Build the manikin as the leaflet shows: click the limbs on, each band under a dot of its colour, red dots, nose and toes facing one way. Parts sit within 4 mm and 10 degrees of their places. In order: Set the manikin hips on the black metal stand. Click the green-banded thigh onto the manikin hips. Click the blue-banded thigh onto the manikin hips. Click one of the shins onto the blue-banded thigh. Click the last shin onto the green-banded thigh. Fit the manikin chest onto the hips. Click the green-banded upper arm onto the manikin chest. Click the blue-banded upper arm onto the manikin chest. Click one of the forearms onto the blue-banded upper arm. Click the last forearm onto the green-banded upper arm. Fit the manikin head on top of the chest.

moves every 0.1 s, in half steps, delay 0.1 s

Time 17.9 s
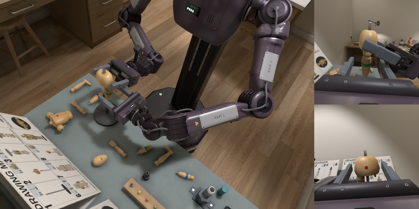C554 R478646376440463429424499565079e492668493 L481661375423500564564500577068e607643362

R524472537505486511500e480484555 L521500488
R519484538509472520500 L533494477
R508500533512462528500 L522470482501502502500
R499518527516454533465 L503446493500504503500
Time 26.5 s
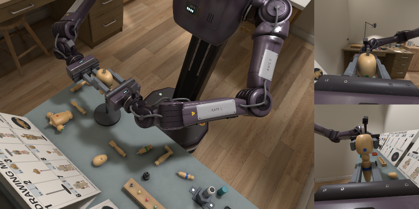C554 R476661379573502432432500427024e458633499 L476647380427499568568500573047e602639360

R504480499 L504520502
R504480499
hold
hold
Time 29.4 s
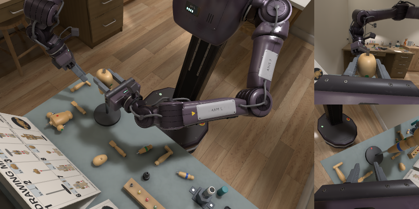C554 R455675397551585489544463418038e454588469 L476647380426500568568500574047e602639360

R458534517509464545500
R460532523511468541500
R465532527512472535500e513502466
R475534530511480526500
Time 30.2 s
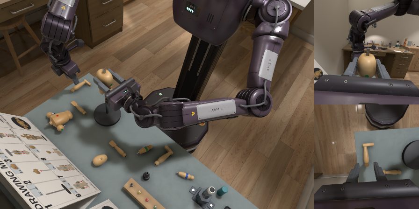C554 R441690406511599513579499438038e457588461 L476647380426500568568500574047e602639360

Re501512492
R504498502500500500500
hold
R504500502
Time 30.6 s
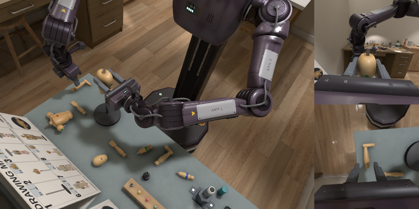C554 R441692406510599513579500438038e457589461 L476647380426500568568500574047e602639360

R505518504
R505536507500502500500
R505542507
R506540505e501542492
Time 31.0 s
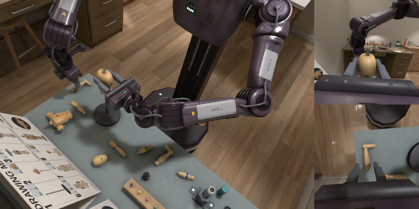C554 R441698407510599513578500437038e456593461 L476647380426500568568500574047e602639360

R506532505500500500500
R506522505500500500463
R505508504
hold
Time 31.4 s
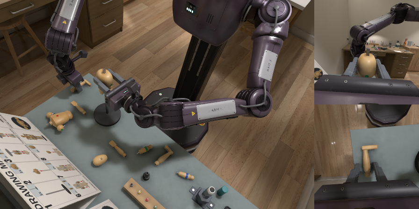C554 R442705408511599513578500437038e456598461 L476647380426500568568500574047e602639360

hold
R503498500
hold
R503494500
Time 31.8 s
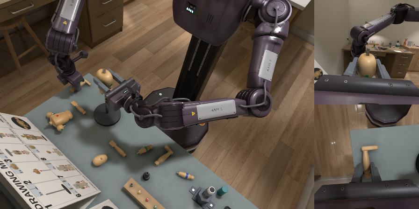C554 R442704408511599513578500437019e456598461 L476647380426500568568500574047e602639360

R503472500
R504452499497498500500
R515454490482486498500
R526466477465474495500
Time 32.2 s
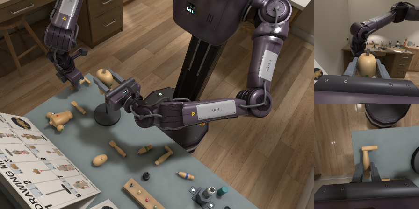C554 R443698407510599510579498439019e454594466 L476647380426500568568500574047e602639360

R533474470457468494500
R536482465452466494500
R539484465451466493500
R542484466451464493500
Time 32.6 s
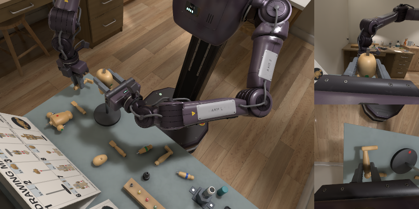C554 R450693400516597480591478465019e451594483 L476647380426500568568500574047e602639360

R542484466452462494500
R543486470452462494500
R541486474451464493500
R537486476451464493500
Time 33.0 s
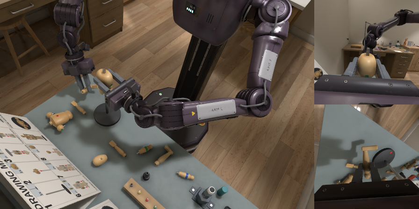C554 R459690393530583453594467503019e450599494 L476647380426500568568500574047e602639360

R534486479452464494500
R529486482451464495500e501520502
R525488487451464495500
R522488490449466494500
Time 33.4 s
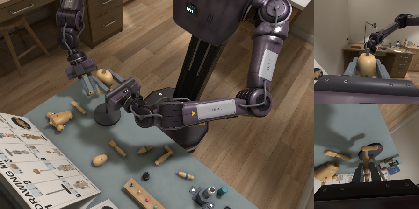C554 R465687388549561437587472540019e450603497 L476647380426500568568500574047e602639360

R518490490449468494500
R516490491452470494500
R516492491458474495500
R516492489462478495500
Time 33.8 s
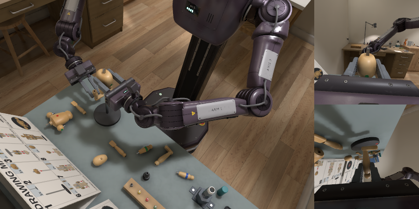C554 R469685386567534434573489568019e451613492 L476647380426500568568500574047e602639360

R526494482473486497500
R534496476486492498500
R533496474494496499500
R527498479
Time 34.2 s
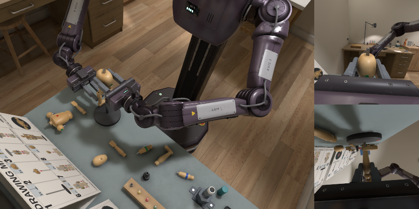C554 R474684381574520436565499576018e453619486 L476647380426500568568500574047e602639360

R518500490
hold
hold
hold
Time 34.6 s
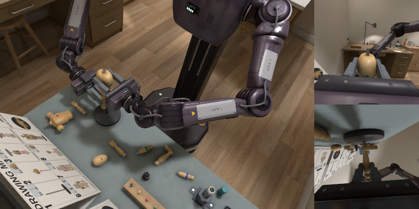C554 R477685379574520436565499576018e453619485 L476647380426500568568500574047e602639360

R500494503500500503500
R498490504502498506500
R501488504
R503488500
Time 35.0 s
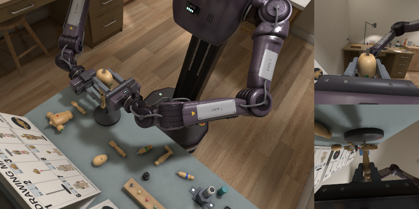C554 R476683380574523437564501577018e452617486 L476647380426500568568500574047e602639360

R504490499
R503488498499500498500
R504486499498500497500 L504500502
R504486499496500498500 L504504502
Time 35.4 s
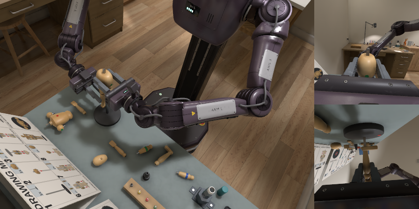C554 R476681379575521437564500577018e452616486 L476647380426500568568500574047e602639360

R504486499 L504508502
R504484499 L504512502
R506482498 L504516502
R505478497 L504520502
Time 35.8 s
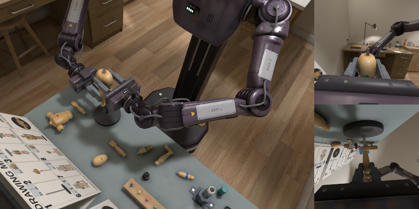C554 R476680380574522437565500576018e452616487 L476647380427499568568500573047e602639360

hold
R507480495
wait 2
R507484495 L504516502
R507490495 L504510502
R507494495 L504504502
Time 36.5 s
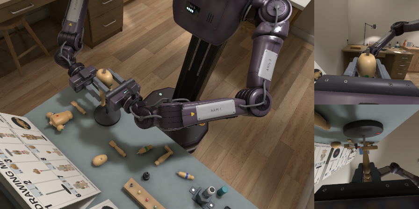C554 R476680380574522437565500576018e452616487 L476647380427499568568500573047e602639360

R506498498497500500540 L504500502499500498516
R504500499499500498540
R503500500499500498540 L504498502
R503500500500500500540
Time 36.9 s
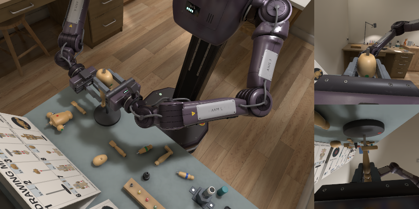C554 R477680379575520437564501577019e452617486 L476647380426500568568500574047e602639360

R504500502502500499540 L503498500
R502500503502500499528
R501500502
hold
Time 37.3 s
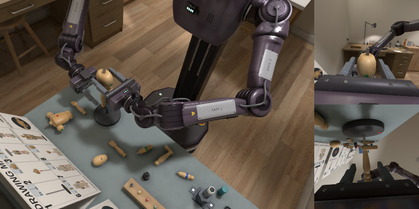C554 R477680379575520437564500577058e452617486 L476647380427500568568500573063e602639360

hold
hold
R501498504 L506498498
R484492519 L523498484
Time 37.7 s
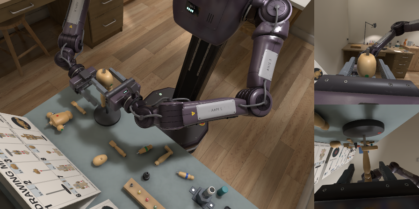C554 R476680379575520437564500577068e452617486 L476647380427500568568500573063e602639360

R467482530497502500500 L539500468497500500500
R465452530489506495500 L546514461481508501500
R475420520483508490500 L547528460464518501500
R500402503485502486500 L547538460452522502500
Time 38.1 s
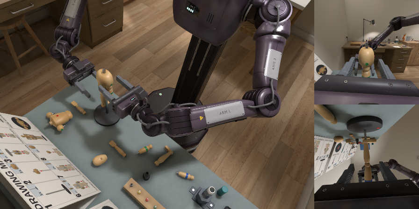C554 R469670385573513433567503574068e452615495 L485650372431510572572510568063e606631355

R522394487490494482500 L550546463448526502476
R531398481492494486500 L554548462448530502500
R529414482494498492500 L559546462448532502500
R534448476497500495500 L561544465448532499500
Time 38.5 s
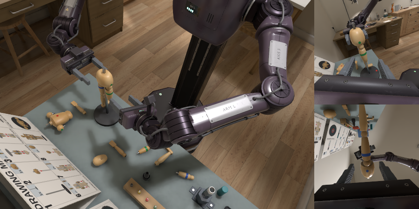C554 R474649381576501435565501576068e451612499 L497661363447538576584535542053e601612350

R542480469 L564544463450534498500
R538496471 L566544461452538497500
R528500478500500500460 L565542460452540497500
R516500489500500500460 L565538460453540496500
